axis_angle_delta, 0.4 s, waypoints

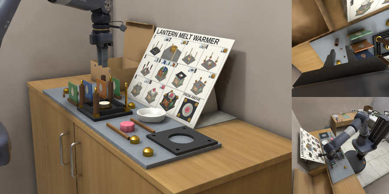R 595 195 130, 0 -1 -100, -9 -100 1, 35. Base. Camera -37 -1075 414, 53 80 -29, 84 -55 1

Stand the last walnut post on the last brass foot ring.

position: 0.9 1.3 -1.6; rotation: 0.96 0.21 0.18 0.4; gripper: 3.4
base: 0.0 0.0 0.1
